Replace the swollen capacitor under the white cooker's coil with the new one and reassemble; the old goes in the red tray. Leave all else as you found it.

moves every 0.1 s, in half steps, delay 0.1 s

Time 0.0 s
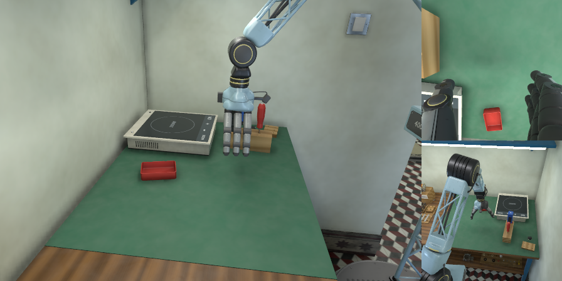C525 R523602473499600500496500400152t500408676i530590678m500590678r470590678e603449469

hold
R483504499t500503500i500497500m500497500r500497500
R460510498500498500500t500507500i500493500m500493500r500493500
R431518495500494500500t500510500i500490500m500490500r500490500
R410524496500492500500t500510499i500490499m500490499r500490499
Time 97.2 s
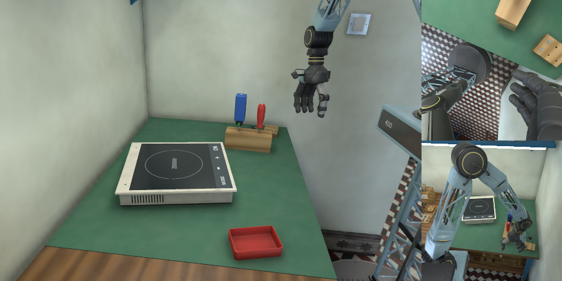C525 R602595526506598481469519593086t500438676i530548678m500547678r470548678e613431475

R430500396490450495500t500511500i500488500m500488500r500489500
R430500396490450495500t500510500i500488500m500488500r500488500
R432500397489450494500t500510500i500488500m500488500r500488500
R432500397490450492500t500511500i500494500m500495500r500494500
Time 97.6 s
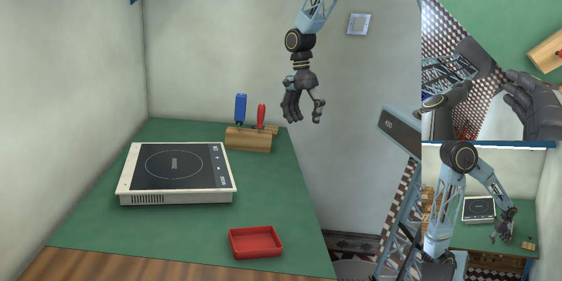C525 R587595503518596479438527573060t500450676i530534678m500533678r470535678e606430464

R432500397493450493500t500512500i500495500m500495500r500495500
R432500395493450493500t500512500i500497500r500496500
R430500396493450493500t500512500m500498500
R430500396495450491500t500501500i500498500m500498500
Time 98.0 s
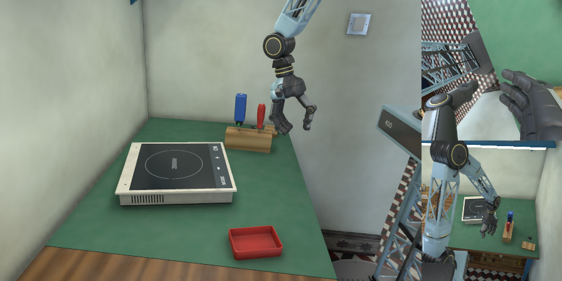C525 R572595481531594484417535543041t500463676i530528678m500527678r470528678e598432453

R430502396496450490500t500503499i500497499m500497499r500497499
R430502396496450490500t500503500i500499500m500500499r500500499
R433500396498450491500t500505500m500501500r500501500e454524437
R433500396499450490500t500505500i500501500e455524433
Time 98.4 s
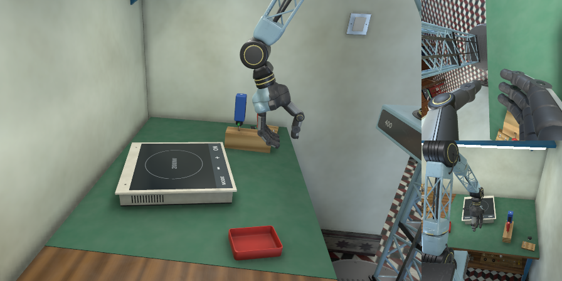C525 R555595455543590498410543504035t500468676i530526678m500526677r470526678e588436440

R431500393499450490500t500502499i500499499m500499500r500499500e457530434
R426502397502450490500t500505498i500497499m500497499r500497499
R421504404502448490500t500501500i500501500m500501500r500500501
R412506415502446490500t500503500i500499500m500499500r500499500
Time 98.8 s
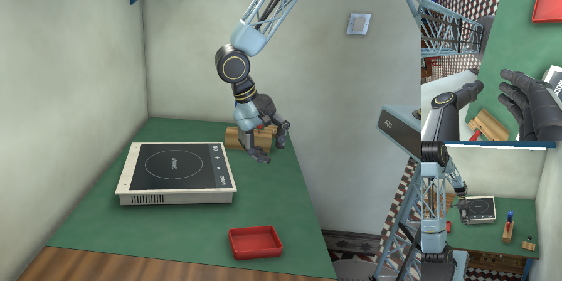C525 R541595435547587515417549474030t500471675i530525677m500525677r470525677e578444425

R400510428505446490500t500499501i500502501m500502501r500502501
R392512443506446492500r500501500
R385514459507446493500
R381516473507446493500
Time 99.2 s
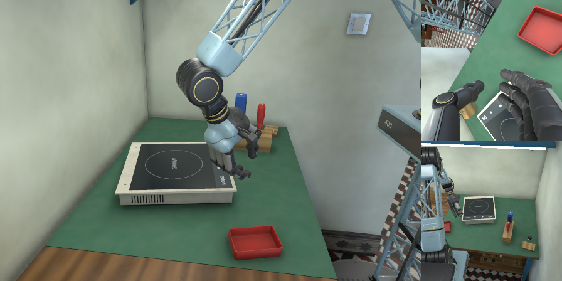C525 R516597420542582539441557443032t500471676i530526678m500526678r470526678e566458413

R382516483509446495500
R380516487509448498500
R380516487509448498500
R382518488510448499500
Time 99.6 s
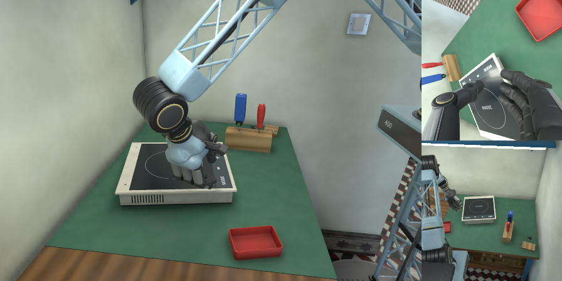C525 R490600416526577557469563429032t500471676i530526678m500526678r470527678e556473404

R380518490510446499500
R387516488510448499500
R398514492510454502500
R417512494508462503500
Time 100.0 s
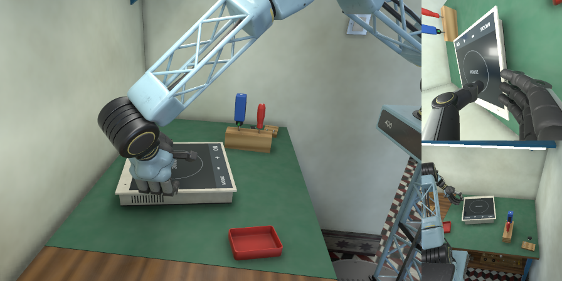C525 R465604414504573569497569427032t500471676i530526678m500526678r470527678e551486397

R441508497506472503500
R464504502503482503500
hold
hold
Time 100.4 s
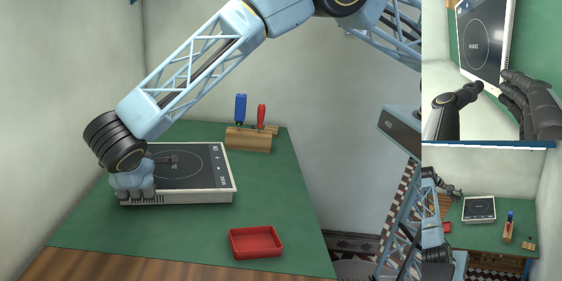C525 R456605413494571570507571430032t500471676i530526678m500526678r470527678e550490396

hold
hold
hold
hold
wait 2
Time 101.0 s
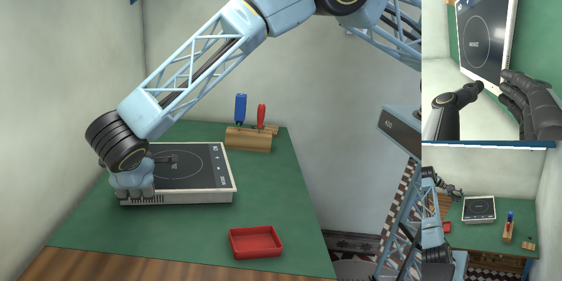C525 R456605413494571570507571430032t500471676i530526678m500526678r470527678e550489396

R500522503
R500546506
R500562508
R499562511
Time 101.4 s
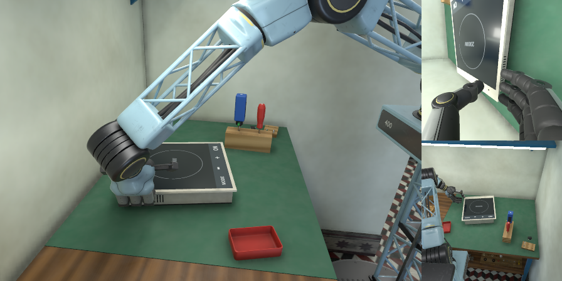C525 R456615415494571571507571430032t500471676i530526678m500526678r470527678e548494395

R500550518
R499534525
R499516528
R499504525
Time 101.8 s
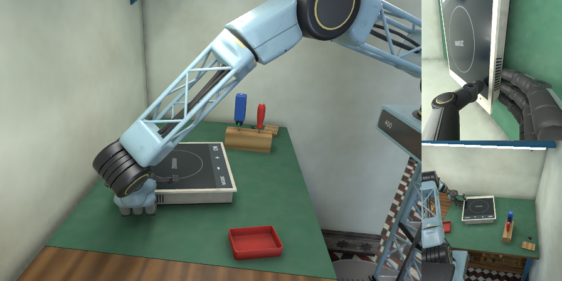C525 R456622419494571571507571430032t500471676i530526678m500526678r470527678e546499396

R498500515
R500500506500502500500
hold
hold
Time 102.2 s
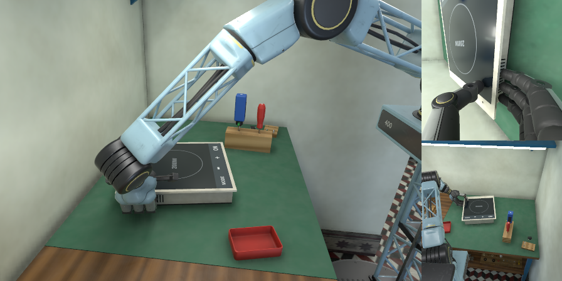C525 R456622421494571571506571430032t500471676i530526678m500526678r470527678e546499397

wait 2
Rt500503500i500496500m500496500r500496500
Rt500504500i500495500m500495500r500495500
Rt500504500i500494500m500495500r500495500
Rt500504500i500494500m500495500r500495500
Rt500499500i500494500m500495500r500495500
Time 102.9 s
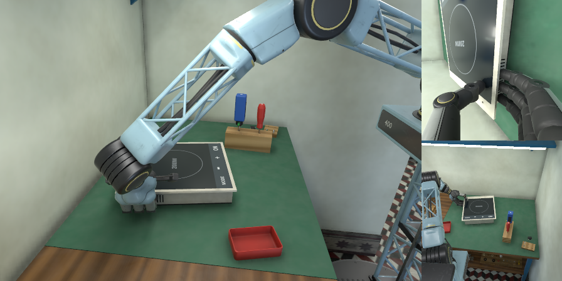C525 R456622421494571571506571430024t500474676i530521678m500522678r470522678e546499397

Rt500499500i500494500m500495500r500495500
Ri500494500m500495500r500495500
Ri500494500m500495500r500494500
Ri500494500m500495500r500494500
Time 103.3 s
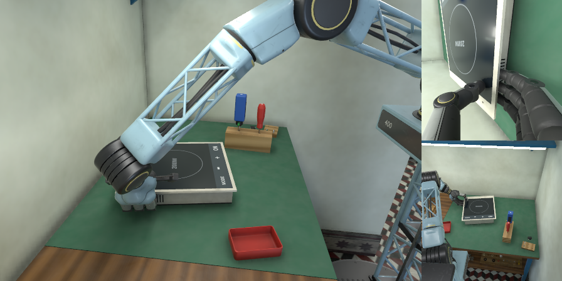C525 R456622421494571571506571430018t500473676i530514679m500515678r470515678e546499397

Ri500499499m500494500r500494500
Rm500494500r500499500
Rt500501500i500497499m500499499r500498499
Rt500508498i500493499m500496498r500495498
Rt500515495i500490497m500493496r500491496
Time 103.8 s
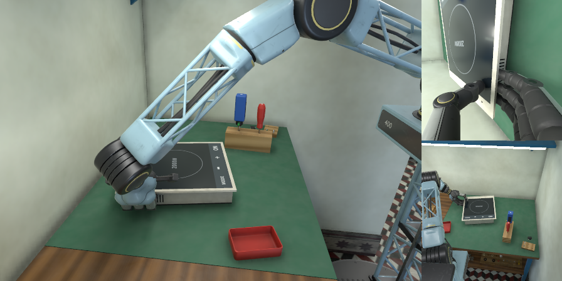C525 R456622421494571571506571430016t500473676i530512678m500512679r470512679e546499397

hold
Rt500509497m500494498r500494498
Rt500505499i500493498m500496499
hold
Rr500495498
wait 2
R500496503
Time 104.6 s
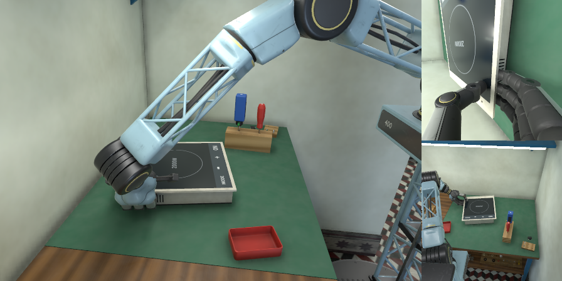C525 R456622421494571571506571430010t500477675i530510679m500510678r470510678e546499397

R500494503
R500494503
R501494501t500507498i500492496m500495498
R501494501r500494498
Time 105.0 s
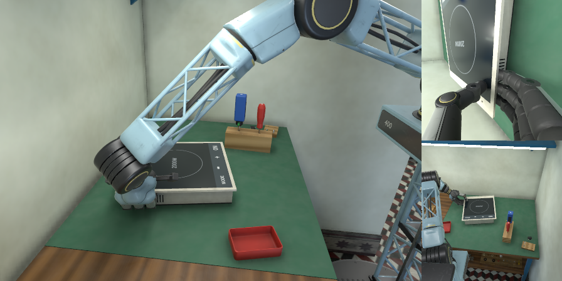C525 R456621421494571571506571430010t500478675i530510679m500511678r470510678e546499397

Rt500508497i500491496m500494498
R499496501t500509497i500491496m500494497
Ri500490496m500493497r500493497
Rt500510497
Rt500510496i500489495m500493497r500492497
R500496506t500511496m500492497
R499482525507500502500
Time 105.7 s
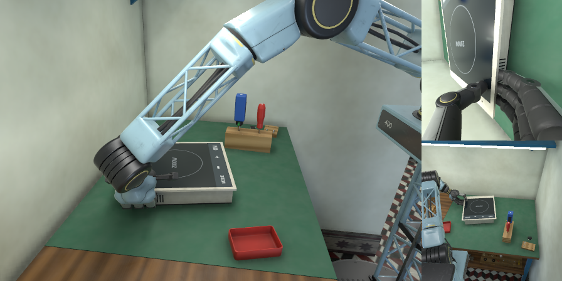C525 R456621421494571571506571430008t500479675i530510678m500510678r470510678e546498397

R496466549514500501500t500512495i500488494m500491496r500491496e501490507
R495458572517500501500i500487494m500490496r500490496e502484517
R494458586513500502500i500484493
R494468589497498500500i500487494m500491496r500491496
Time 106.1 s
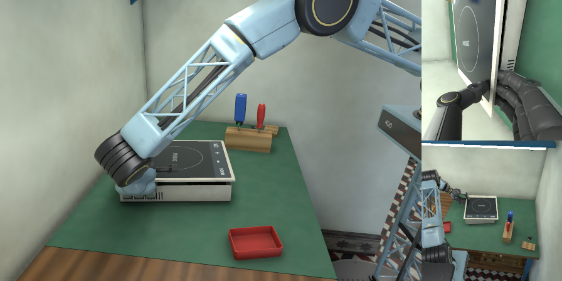C525 R455614432494564577505577436004t500482674i530509677m500509678r470509678e546495400

R493474590485498498500t500510496
R492482596475498496500t500511496i500489495
R492490593469498496500m500493497r500494497
R492498593468498497500
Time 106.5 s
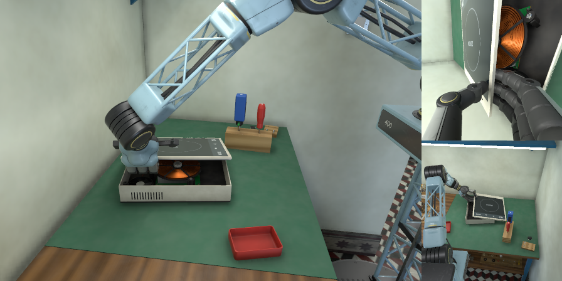C525 R453610452494573568506568427003t500481674i530508677m500508677r470507677e547485419

R492506593473496497500
R491512589479496497500
R492514580483498499500
R492512580487498498500
